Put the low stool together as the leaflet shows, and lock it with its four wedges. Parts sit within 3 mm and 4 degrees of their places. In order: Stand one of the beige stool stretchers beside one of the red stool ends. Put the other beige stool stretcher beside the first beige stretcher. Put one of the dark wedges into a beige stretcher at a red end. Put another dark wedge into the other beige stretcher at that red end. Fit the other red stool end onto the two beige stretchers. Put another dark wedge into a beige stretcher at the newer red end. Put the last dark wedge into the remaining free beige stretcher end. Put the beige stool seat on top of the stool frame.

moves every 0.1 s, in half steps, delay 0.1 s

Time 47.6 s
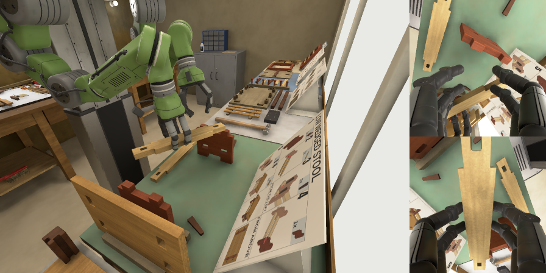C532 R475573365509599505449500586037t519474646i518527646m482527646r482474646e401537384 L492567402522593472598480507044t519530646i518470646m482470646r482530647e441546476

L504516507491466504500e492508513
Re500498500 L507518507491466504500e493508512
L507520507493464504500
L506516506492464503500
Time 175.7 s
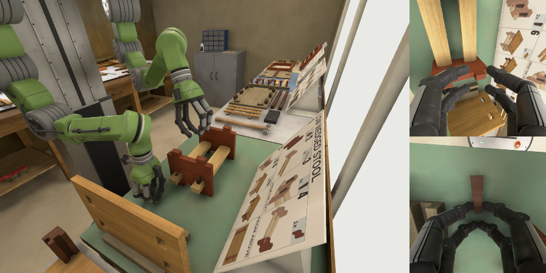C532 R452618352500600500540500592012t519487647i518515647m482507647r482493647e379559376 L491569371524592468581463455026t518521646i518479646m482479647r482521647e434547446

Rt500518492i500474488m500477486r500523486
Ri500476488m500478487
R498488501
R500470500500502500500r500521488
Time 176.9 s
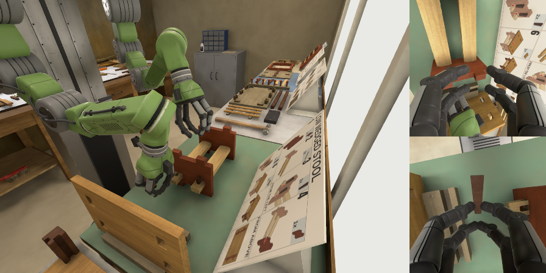C532 R461598343480597515562501578007t519489646i518512646m482505645r482495645e401547366 L491569371525591468581462456026t518521646i518479646m482479647r482521647e434547446

R536476471512526521500e579428452 L457492476492506481500e487508506
R537484473512526521500e578430451 L441494465488508474500e463520527
R539492476511524519500e578442451 L432500459483510468500e454522540
R539498479509522518500 L427512459482512466500
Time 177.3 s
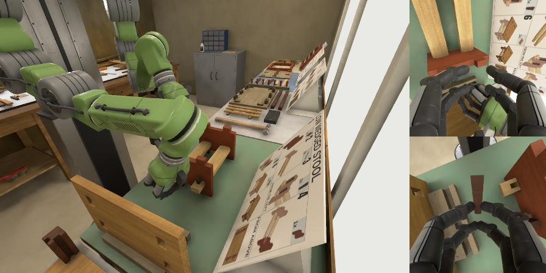C532 R470594336467589530576506564007t519489646i518512646m482505645r482495645e422530353 L480568363539582459570445455026t518521646i518479646m482479647r482521647e426551452

R534498482507518514500e565460457 L428522461482512466500e479514526
R526500488507514510500 L431536462482512469500
R513502494503510505500 L435548464482512469500
R504500499 L438556462482512466500
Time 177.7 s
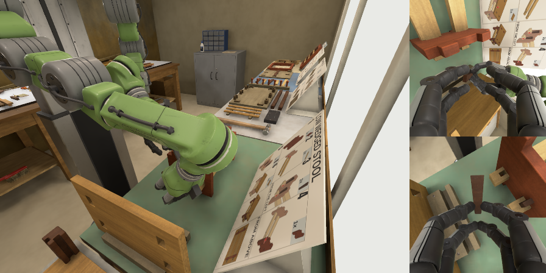C532 R476594334463584538582510556007t519489646i518512646m482505645r482495645e432524346 L468574355551568448553427457026t518521646i518479646m482479647r482521647e421554459

L455558461484510472500
L485552459489508483500
R498498501 L512542463496504493500
L523532470498502497500
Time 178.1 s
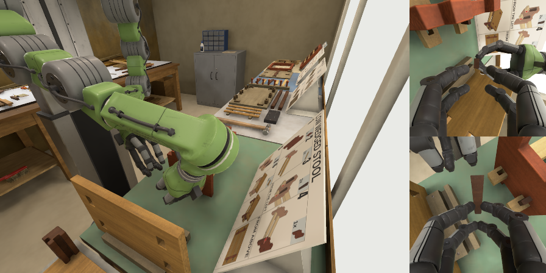C532 R476594334463585538583511556007t519489646i518512646m482505645r482495645e433523345 L462585345558554439537416461026t518521646i518479646m482479647r482521647e420559460

L521520481
L510508493
hold
hold
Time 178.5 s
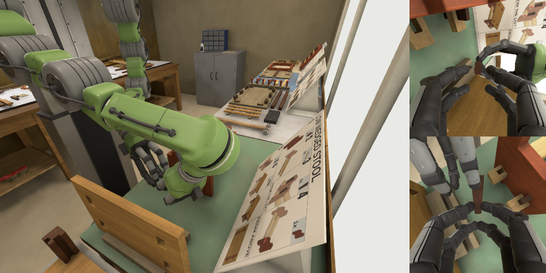C532 R476594333463585539582510556007t519489646i518512646m482505645r482495645e433523345 L465588342558553438536415462026t518521646i518479646m482479647r482521647e420559458

hold
hold
R497498502
hold
hold
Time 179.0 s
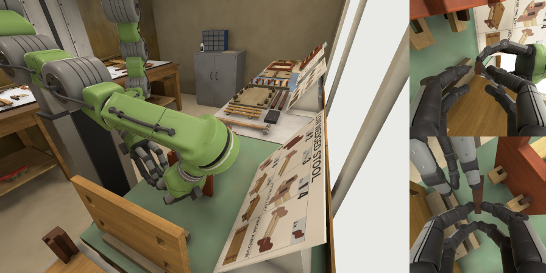C532 R476594333463585538582510556007t519489646i518512646m482505645r482495645e433523346 L465588342558553438536415462026t518521646i518479646m482479647r482521647e420559458

hold
L498500501t500496500i500505500m500505500r500495500
L500500500499502498500
L501500502t500496501i500505500m500505500r500495500
L499500503t500496501i500505500m500505500r500495500
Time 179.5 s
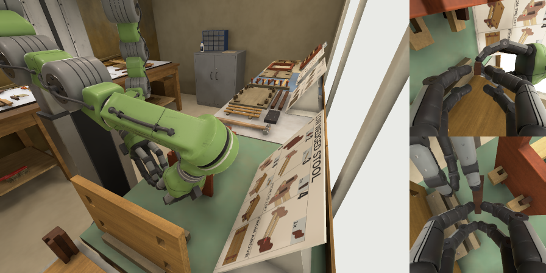C532 R476594333463585538582510556007t519489646i518512646m482505645r482495645e433524346 L465588342558552438536415462018t518517646i518483646m482483647r482517647e420560458

Lt500496500i500505500m500505500r500495500
Lt500494500i500505500m500505500r500495500
Lt500494500i500505500m500505500r500494500
Lt500495500i500505500m500505500r500494500
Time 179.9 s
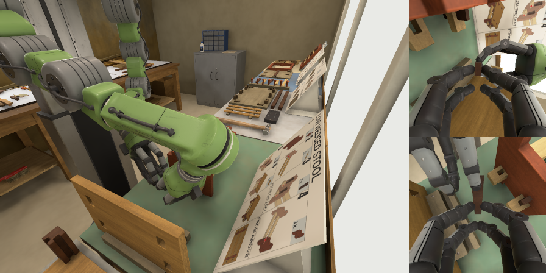C532 R476594333463585538582510556007t519489646i518512646m482505645r482495645e433524346 L465588342558552438536415462008t518512647i518488647m482488647r482511647e420560458

Lt500500499i500500499m500505500r500494500
Lt500501499i500500499m500505500
Lt500486494i500519491m500516492r500484491
Lt500473486i500535480m500531479r500469478
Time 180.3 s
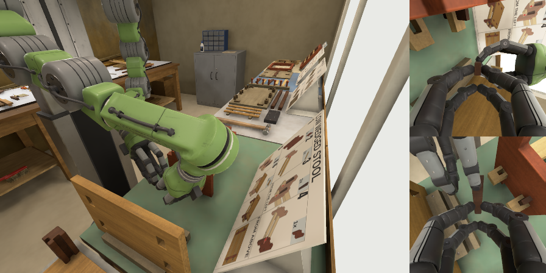C532 R476594333463585539582510556007t519489646i518512646m482505645r482495645e433524346 L465588342558552438536415462006t518510647i518489646m482494647r482505647e420560458

Lt500466479i500544468m500540467r500459466
Lt500468479i500544468
Rt500513494i500482492m500484491r500516491 Lr500461468
Rt500504499i500494498m500494498r500506498 Lm500538469
Rt500499500i500501500m500501500r500499500
Rt500499500i500501500m500501500r500499500
Rt500499499i500501499m500501499r500499499
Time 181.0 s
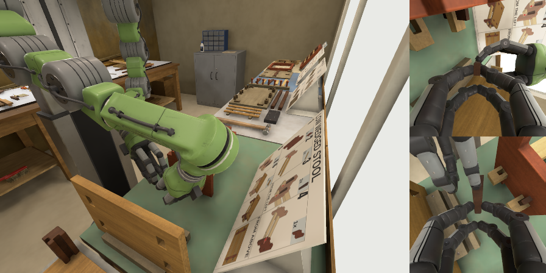C532 R476594333463585538582510556011t519487647i518514646m482507646r482492646e433524346 L465588342558552438536415462003t518508646i518489646m482495645r482504645e420560458

Rt500498499i500502499m500502499r500498499
Rt500494500i500506500m500507500r500493500
Rt500492501i500508501m500513501r500488501
Rt500495501i500506501
Ri500502501r500493501
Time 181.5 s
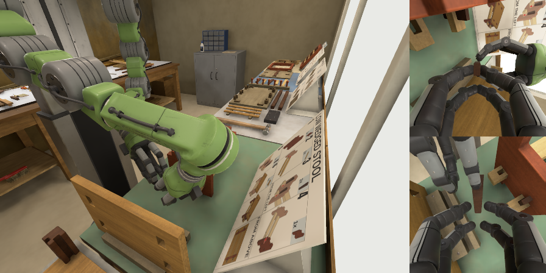C532 R476594333463585538582510556022t519481646i518519646m482513646r482486646e433524346 L465588342558552438536415462003t518508646i518489646m482495645r482504645e420560458

R498496501
R504480495i500499500
R511460483498500497500m500501500
R515438468490500492500
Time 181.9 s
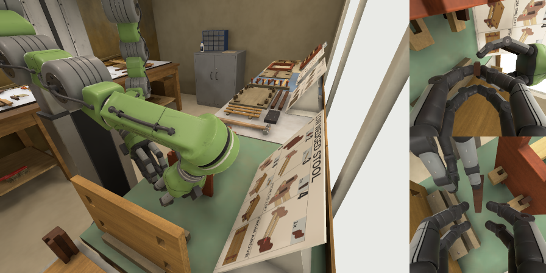C532 R476593333463585539582511556026t519479647i518521647m482520646r482480647e433522345 L465588342558552438536415462003t518508646i518489646m482495645r482504645e420560458

R510426457483500485500 L498498504
R506420448478500478500 L492492510504498502500
R498420446476500478500 L488486518509494506500
R491422446473500477500e461482509 L494488516516490513500e501494494
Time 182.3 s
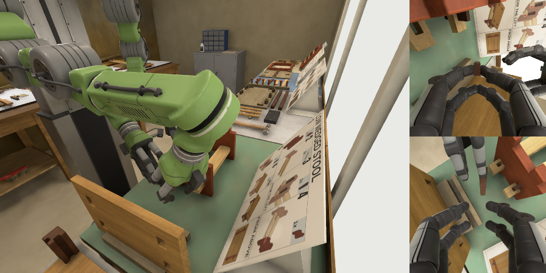C532 R480579323473592529584507554026t519479647i518521647m482521646r482480647e430517345 L464588343558553438536415461003t518508646i518489646m482495645r482504645e420559458

R482426452472498476500e453484512 L501492512522488519500e501496480
R468432456474498476500 L504494507526486521500e508484444
R456436459474500476500e435498522 L504496507529484522500e505490461
R444440463473500477500 L504494507527484523500
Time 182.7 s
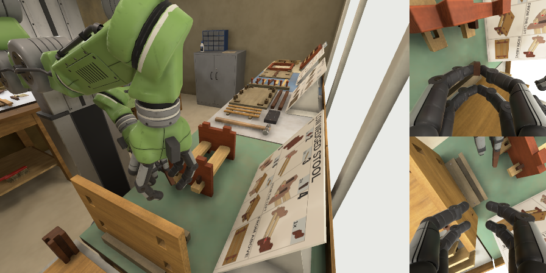C532 R475561311493600507584502554026t519479647i518521647m482521646r482480647e415514349 L464586346554570454551429452003t518508646i518489646m482495645r482504645e421557449

R436444468473500477500 L503496508528484524500
R428446471473500477500e428538529 L503492508527486523500
R423450474476500478500e434554527 L506494508529486522500e518460440
R420454477476500478500e441558523 L507496507527486523500e521454441
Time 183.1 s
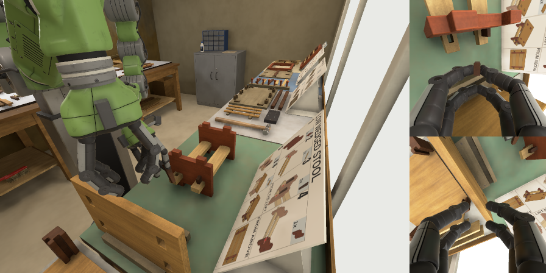C532 R462549303512598487584497554026t519479647i518521647m482521646r482480647e399522356 L465587348545586475567449446003t518508646i518489646m482495645r482504645e424551436

R423460479478500481500 L507496507526486521500e522456442
R438472486481500486500 L507498510527486523500e526462442
R458478492487500492500 L506494508527484523500e526456442
R481490496495500496500 L507496510526484521500
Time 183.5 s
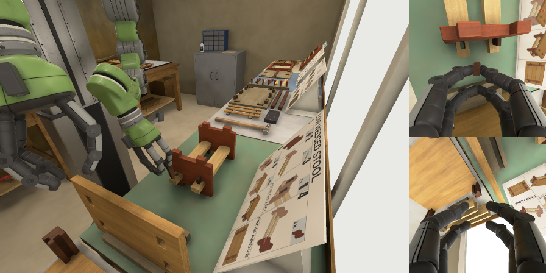C532 R449541298525593473583493555026t519479647i518521647m482521646r482480647e390529360 L466586350534594494578469445003t518508646i518489646m482495645r482504645e428544427

L507500510526486521500
L509506511526486521500
L508512512522488519500
L506520513514492514500
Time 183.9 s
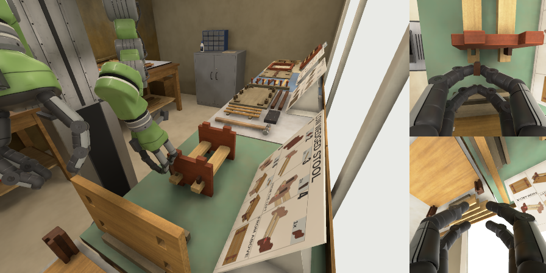C532 R447540297527592471583493555026t519479647i518521647m482521646r482480647e388530361 L467587352516597518588495452003t518508646i518489646m482495645r482504645e435533414

L503526512507496507500
L502518511
hold
R498498504 L499498503500500500500
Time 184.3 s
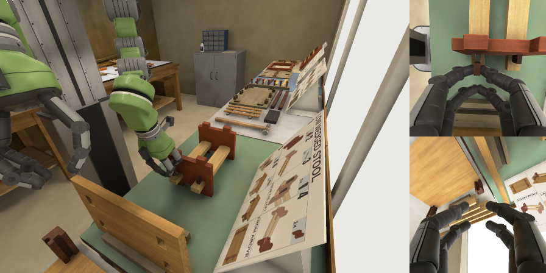C532 R446540297527592471583493555026t519479647i518521647m482521646r482480647e388529361 L468592354510597524589502454003t518508646i518489646m482495645r482504645e437533413

hold
hold
hold
hold
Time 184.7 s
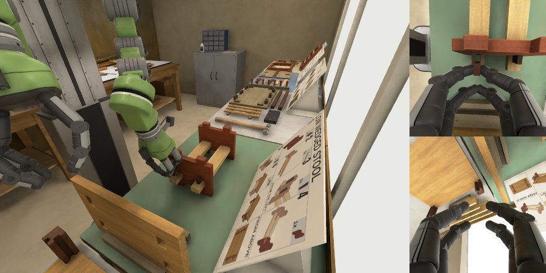C532 R446540297527592471583493555026t519479647i518521647m482521646r482480647e388530361 L468592354510596524589502454003t518508646i518489646m482495645r482504645e437533412

hold
R501498504
hold
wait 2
L503500512496500501500
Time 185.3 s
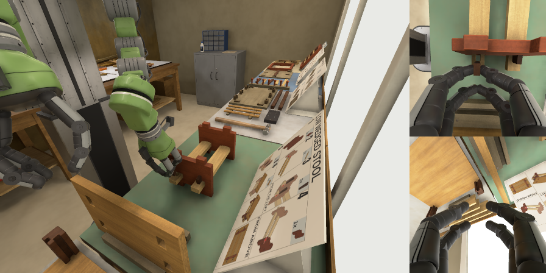C532 R447540297527592471583493555026t519479647i518521647m482521646r482480647e388530361 L468592354510596524589502454003t518508646i518489646m482495645r482504645e437533412

L510502522
L509502521496500501500
L506500513
L502502506
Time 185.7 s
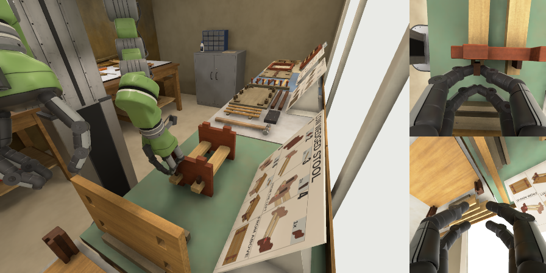C532 R447540297527592471583493555026t519479647i518521647m482521646r482480647e388530361 L469592357510597522589501454003t518508646i518489646m482495645r482504645e437535416

L499506503
L498512501
L498514501
hold
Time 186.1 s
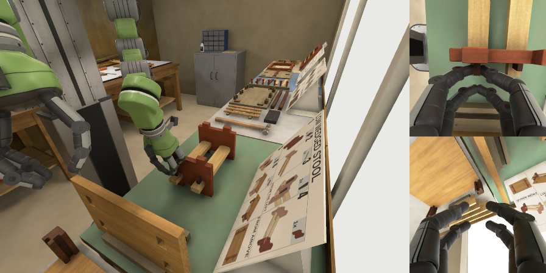C532 R447541297527592471583493555026t519479647i518521647m482521646r482480647e388530361 L470594357510597521589501454003t518508646i518489646m482495645r482504645e437537416

L501502504
hold
hold
L499514503
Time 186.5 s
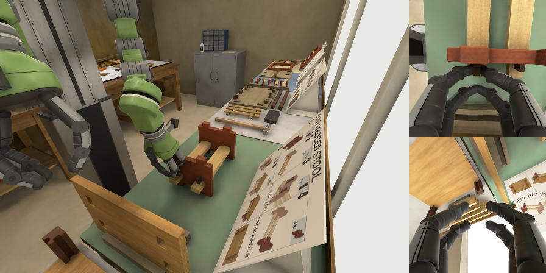C532 R447540297527592471583493555026t519479647i518521647m482521646r482480647e388530361 L470595357510597521589501454003t518508646i518489646m482495645r482504645e437537417

L501530504
L499532506
L499524503
L499518503
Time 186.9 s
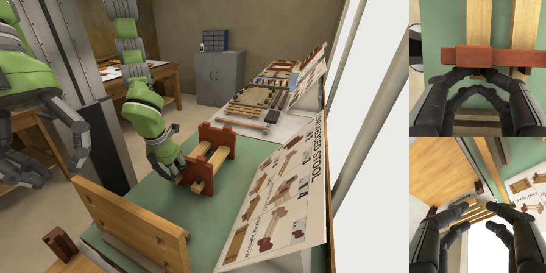C532 R447541297527592471583493555026t519479647i518521647m482521646r482480647e388530361 L470601358510597522589501454003t518508646i518489646m482495645r482504645e437539417

L499514503
L498510504
L498504504
L498498504
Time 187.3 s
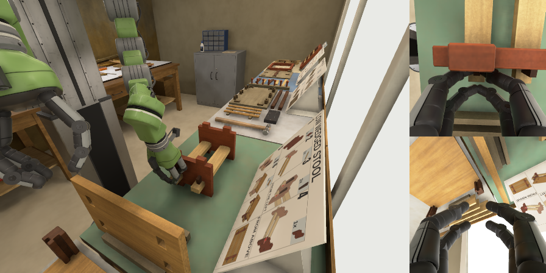C532 R447540297527592471583493555026t519479647i518521647m482521646r482480647e388530361 L470603358510597521589501454003t519508646i518489646m482495645r482504645e437540417

L499492503
hold
hold
hold
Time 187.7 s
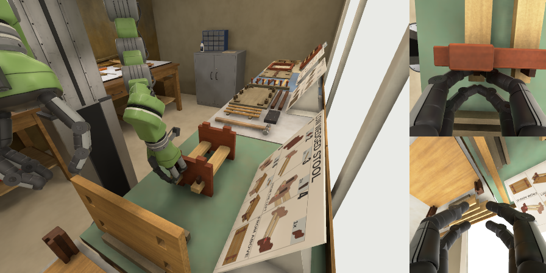C532 R447541297526592471583493555026t519479647i518521647m482521646r482480647e388530361 L470602358510597521589501454003t518508646i518489646m482495645r482504645e437540417

hold
L498504501
L498508501
L499510503
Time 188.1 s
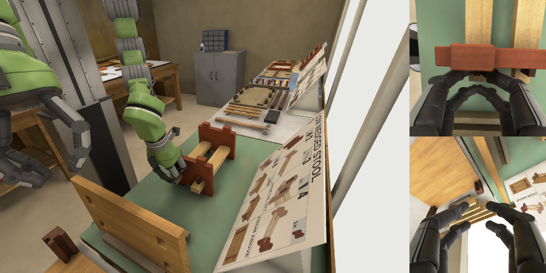C532 R447540297527592471583493555026t519479647i518521647m482521646r482480647e388530361 L470603358510597521589501454003t518508646i518489646m482495645r482504645e437540417

L499510503
hold
hold
L498496504
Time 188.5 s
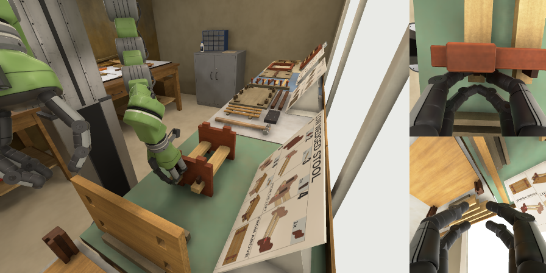C532 R446540297527592471583493555026t519479647i518521647m482521646r482480647e389530361 L470603358510597521589501454003t519508646i518489646m482495645r482504645e437540416

L498488504
hold
L498490501
hold
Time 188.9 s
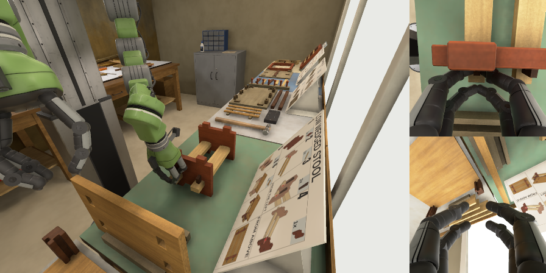C532 R447541297526592471583493555026t519479647i518521647m482521646r482480647e389530361 L470603358510597521589501454003t518508646i518489646m482495645r482504645e437540417

hold
hold
hold
L501500502t500476486i500536478m500531479r500468478
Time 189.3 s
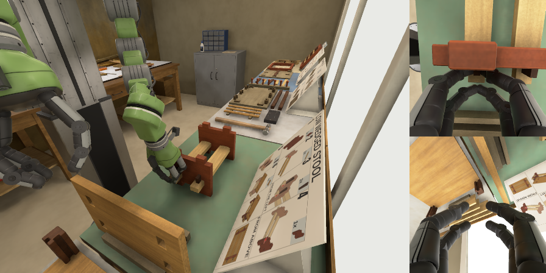C532 R447540297527592471583493555026t519479647i518521647m482521646r482480647e388530361 L470602358510597521589501454003t518508646i518489646m482495645r482504645e437540417

Lt500491496i500514494m500512494r500488494
L499500503t500501500i500500501m500499500r500501500
Lt500501500i500499500
Lt500501499i500499499m500499499r500501499
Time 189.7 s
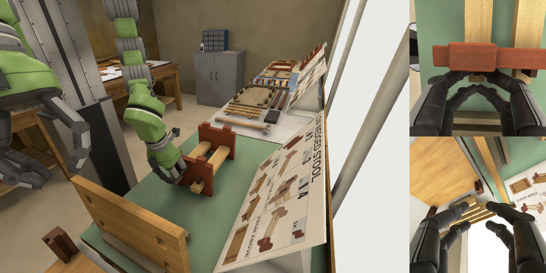C532 R446540297527592471583493555026t519479647i518521647m482521646r482480647e388530361 L470603357510597521589501454008t518510647i518486647m482493646r482507646e437540417

Lt500501499i500499499m500499499r500501499
Lt500505499i500495499m500494500r500506500
L498496501t500510500i500490500m500489501r500512501
L496478498t500508501i500493500m500490501r500511501
L492452496497500499500i500498500m500493501
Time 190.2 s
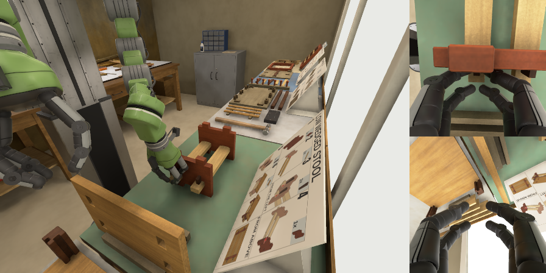C532 R447540297527592471583493555026t519479647i518521647m482521646r482480647e388530361 L470602357510597521589501454018t518516646i518482646m482487646r482512646e437540417

L490426499490502499500
L488404503483502499500r500502500
L485394510477502498500
L488392518475504495500
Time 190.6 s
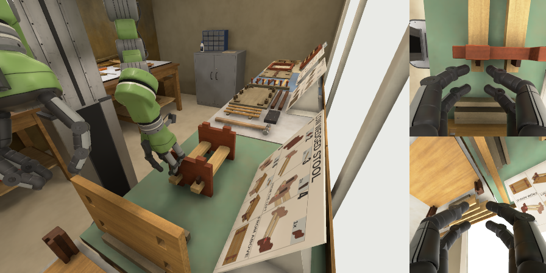C532 R447541297527592472583493555026t519479647i518521647m482521646r482480647e388530361 L468588356511598514588497453025t518520647i518479646m482481646r482519646e435537420

L496400537475504495500
L508420555475504495500
L525462577483502497500
L539504592493502497500
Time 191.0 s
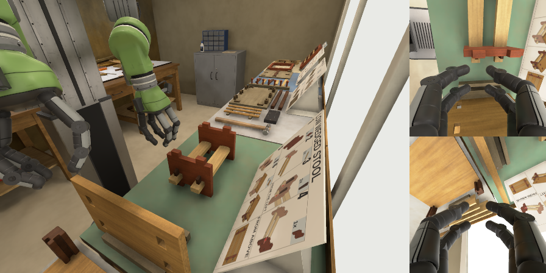C532 R446540297527592472583493555026t519479647i518521647m482521646r482480647e389530360 L468566364515598492586483453025t518520647i518479646m482481647r482520646e432537437

L546536594501500497500
L548552586504500495500
L552560578507500496500e491526547
L555562569508498497500e494520535
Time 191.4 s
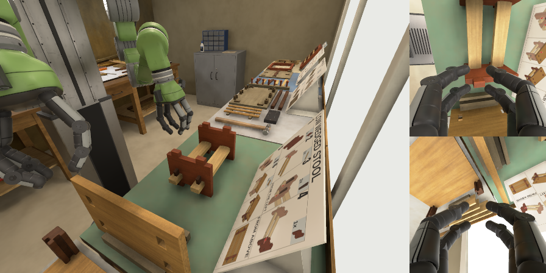C532 R447540297527592471583493555026t519479647i518521647m482521646r482480647e389530360 L478574383518598491586480452025t518520647i518479646m482481647r482520646e429544450

L563562540506498498500
L565558512505498497500
L553540489
L533522478503500498500
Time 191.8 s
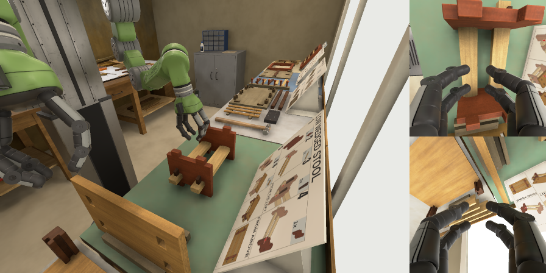C532 R447540298527592471583493555026t519479647i518521647m482521646r482480647e389530360 L490586390518598495586482453025t518520647i518479646m482481647r482520646e432547450

L515508483502500499500
hold
hold
L497498502
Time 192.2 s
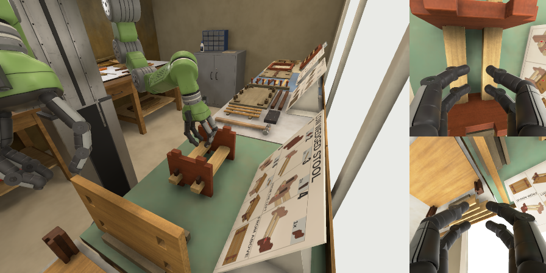C532 R447541297526592471583493555026t519479647i518521647m482521646r482480647e389530361 L495589387519598497586482452025t518520647i518479646m482481647r482520646e435547446

hold
B491501499
B478502499
B468503499
